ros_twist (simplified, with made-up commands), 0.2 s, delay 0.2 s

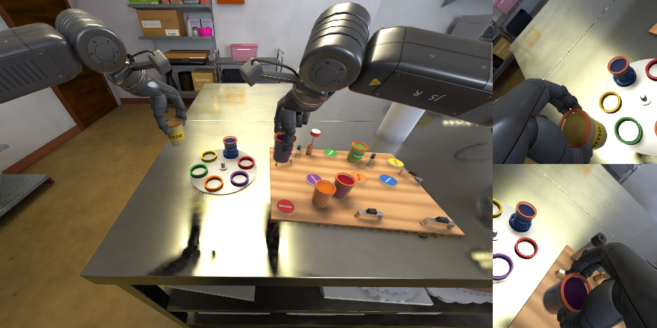R 528 -91 189, 0 0 -100, 100 2 0, 41, tips 15 19 124, 24 75 125, 6 76 125, -10 43 56, -22 42 51. L 601 200 190, -1 0 -100, -96 27 1, 42, tips 15 -19 124, 24 -76 125, 6 -76 125, -10 -42 56, -22 -42 51. Base. Head 0 30. Camera 171 0 416, 76 0 -65, 0 -100 0

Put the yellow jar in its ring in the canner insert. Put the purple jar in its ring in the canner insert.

right_twist: {linear: {x: 0.059, y: 0.181, z: -0.118}, angular: {x: -0.02, y: -0.02, z: 0.50}}
right_gripper: {position: 0.027}
right_thumb: {thumb_x: 0.000, thumb_y: 0.000, thumb_z: 0.000}
right_index: {index_x: 0.000, index_y: 0.000, index_z: 0.000}
right_middle: {middle_x: 0.000, middle_y: 0.000, middle_z: 0.000}
right_ring: {ring_x: 0.000, ring_y: 0.000, ring_z: 0.000}
right_little: {little_x: 0.000, little_y: 0.000, little_z: 0.000}
left_twist: {linear: {x: 0.134, y: -0.098, z: -0.122}, angular: {x: 0.03, y: -0.01, z: -0.39}}
left_gripper: {position: 0.027}
left_thumb: {thumb_x: 0.000, thumb_y: 0.000, thumb_z: 0.000}
left_index: {index_x: 0.000, index_y: 0.000, index_z: 0.000}
left_middle: {middle_x: 0.000, middle_y: 0.000, middle_z: 0.000}
left_ring: {ring_x: 0.000, ring_y: 0.000, ring_z: 0.000}
left_little: {little_x: 0.000, little_y: 0.000, little_z: 0.000}
cmd_vel: {linear: {x: 0.000, y: 0.000}, angular: {z: 0.00}}
head: {pan: 0.00, tilt: 0.00}
